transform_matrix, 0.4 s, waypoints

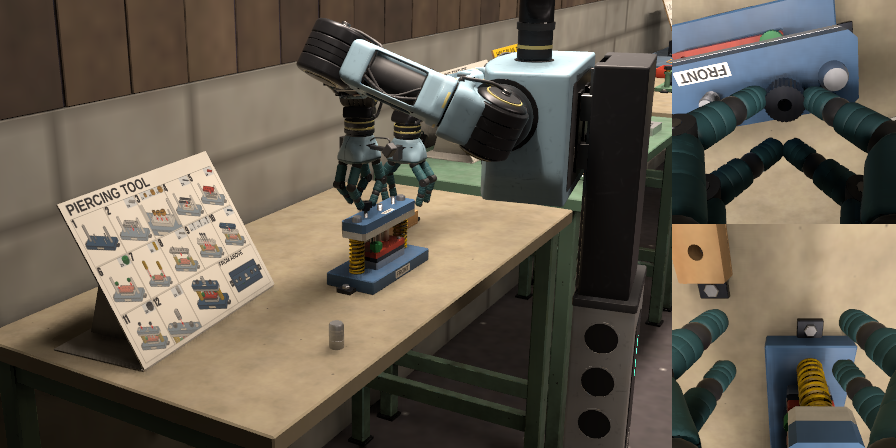R 363 -239 120, 0 0 -100, -99 16 0, 66, tips 19 -41 131, 19 41 131, -19 41 131, -19 -41 131. L 387 -14 169, -1 0 -100, 37 93 0, 19, tips 19 18 131, 19 -18 131, -19 -8 128, -19 7 127. Base. Camera -237 1608 665, 37 -88 -30, -92 -38 -1
right matrix: -0.163 -0.987 0.003 0.363 -0.987 0.163 0.005 -0.239 -0.005 -0.002 -1.000 0.120; gripper: 0.066; thumb: 0.019 -0.041 0.131; index: 0.019 0.041 0.131; middle: -0.019 0.041 0.131; ring: -0.019 -0.041 0.131
left matrix: -0.928 0.373 -0.006 0.387 0.373 0.928 0.004 -0.014 0.007 0.002 -1.000 0.169; gripper: 0.019; thumb: 0.019 0.018 0.131; index: 0.019 -0.018 0.131; middle: -0.019 -0.008 0.128; ring: -0.019 0.007 0.127
base: 0.000 0.000 0.000

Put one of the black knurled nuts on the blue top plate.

right matrix: -0.163 -0.987 0.003 0.363 -0.987 0.163 0.005 -0.239 -0.006 -0.002 -1.000 0.119; gripper: 0.067; index: 0.019 0.042 0.131; middle: -0.019 0.042 0.131; ring: -0.019 -0.042 0.131
left matrix: -0.929 0.371 0.001 0.386 0.371 0.929 0.008 -0.014 0.002 0.008 -1.000 0.165; gripper: 0.004; thumb: 0.019 0.010 0.128; index: 0.019 -0.004 0.126; middle: -0.019 -0.007 0.126; ring: -0.019 0.006 0.126
